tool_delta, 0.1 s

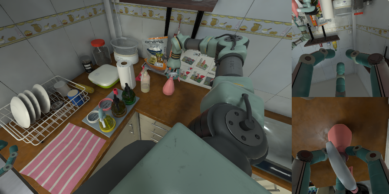R 185 505 642, 0 100 0, 95 0 31, 28, tips 0 -21 146, 18 10 146, -21 12 146. L -453 372 111, 28 0 96, -89 38 26, 26, tips 0 21 146, 18 -11 147, -18 -10 146. Base. Head -44 49. Camera 670, 0 75 66, 100 0 0

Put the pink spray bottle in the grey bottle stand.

R500500499500500500485t500513494i481489490m521488489 L500500500500500500501t500500500i500499500m499500500 B500500500
